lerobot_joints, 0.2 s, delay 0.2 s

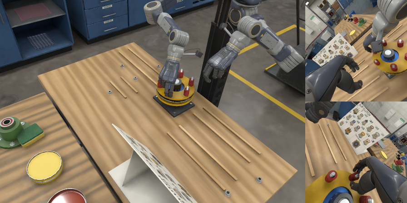R joints -22 80 -78 50 50 -62 42, 534 251 137, 1 2 -100, 83 56 2, 30, tips 15 24 124, 23 70 125, 6 69 125, -10 41 57, -22 41 52. L joints 87 73 -59 113 76 -88 12, 418 372 249, 0 0 -100, -100 8 0, 33, tips 15 -23 124, 24 -71 125, 7 -71 125, -10 -40 66, -21 -39 59. Torso joints 622. Base. Camera 1129 872 896, -45 -56 -70, -80 59 4
{"right_j1.pos": -21.8, "right_j2.pos": 79.6, "right_j3.pos": -77.8, "right_j4.pos": 50.2, "right_j5.pos": 49.8, "right_j6.pos": -62.2, "right_j7.pos": 42.2, "right_grip.pos": 31, "right_thumb_x.pos": 14.7, "right_thumb_y.pos": 24.4, "right_thumb_z.pos": 123.9, "right_index_x.pos": 23.4, "right_index_y.pos": 69.9, "right_index_z.pos": 125.3, "right_middle_x.pos": 6.5, "right_middle_y.pos": 69.2, "right_middle_z.pos": 124.7, "right_ring_x.pos": -10.4, "right_ring_y.pos": 41.2, "right_ring_z.pos": 57.4, "right_little_x.pos": -22.2, "right_little_y.pos": 40.9, "right_little_z.pos": 51.7, "left_j1.pos": 87.2, "left_j2.pos": 73.0, "left_j3.pos": -58.9, "left_j4.pos": 112.9, "left_j5.pos": 75.9, "left_j6.pos": -88.4, "left_j7.pos": 11.8, "left_grip.pos": 34, "left_thumb_x.pos": 14.9, "left_thumb_y.pos": -23.0, "left_thumb_z.pos": 123.8, "left_index_x.pos": 23.8, "left_index_y.pos": -70.8, "left_index_z.pos": 125.2, "left_middle_x.pos": 6.6, "left_middle_y.pos": -71.3, "left_middle_z.pos": 124.7, "left_ring_x.pos": -9.8, "left_ring_y.pos": -40.2, "left_ring_z.pos": 65.9, "left_little_x.pos": -21.0, "left_little_y.pos": -38.8, "left_little_z.pos": 59.4, "t1.pos": 622.0, "forward.pos": 0.0, "left.pos": 0.0, "turn_left.pos": 0.0}

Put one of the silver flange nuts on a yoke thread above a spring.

{"right_j1.pos": -21.7, "right_j2.pos": 79.8, "right_j3.pos": -77.6, "right_j4.pos": 50.5, "right_j5.pos": 49.9, "right_j6.pos": -62.5, "right_j7.pos": 42.2, "right_grip.pos": 35, "right_thumb_x.pos": 14.7, "right_thumb_y.pos": 22.5, "right_thumb_z.pos": 123.9, "right_index_x.pos": 23.3, "right_index_y.pos": 71.5, "right_index_z.pos": 125.3, "right_middle_x.pos": 6.5, "right_middle_y.pos": 71.4, "right_middle_z.pos": 124.7, "right_ring_x.pos": -10.4, "right_ring_y.pos": 40.6, "right_ring_z.pos": 62.8, "right_little_x.pos": -21.6, "right_little_y.pos": 39.8, "right_little_z.pos": 56.8, "left_j1.pos": 87.2, "left_j2.pos": 73.0, "left_j3.pos": -58.9, "left_j4.pos": 112.9, "left_j5.pos": 75.9, "left_j6.pos": -88.4, "left_j7.pos": 11.8, "left_grip.pos": 34, "left_thumb_x.pos": 14.7, "left_thumb_y.pos": -23.6, "left_thumb_z.pos": 123.8, "left_index_x.pos": 23.8, "left_index_y.pos": -70.9, "left_index_z.pos": 125.2, "left_middle_x.pos": 6.6, "left_middle_y.pos": -71.4, "left_middle_z.pos": 124.6, "left_ring_x.pos": -9.9, "left_ring_y.pos": -40.0, "left_ring_z.pos": 65.8, "left_little_x.pos": -20.7, "left_little_y.pos": -38.8, "left_little_z.pos": 59.5, "t1.pos": 622.0, "forward.pos": -0.1, "left.pos": -0.1, "turn_left.pos": 0.0}
